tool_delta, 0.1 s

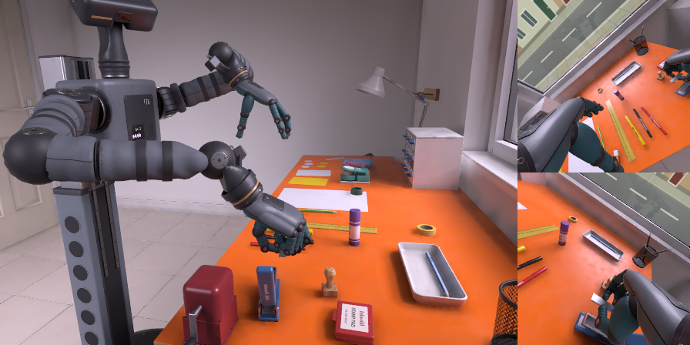R 37 300 578, 2 99 16, 99 -1 -12, 2, tips 18 34 106, 18 58 108, 6 44 64, -10 42 57, -22 42 52. L 4 111 859, 0 100 0, -96 0 27, 96, tips 15 12 123, 21 -106 124, 4 -106 125, -13 -107 122, -28 -104 102. Camera 371, -1 24 97, 100 3 0

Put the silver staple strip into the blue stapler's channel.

R482483496501501499498t500504499i501496498m500500500r500500500l501499501 L500500500500500500500
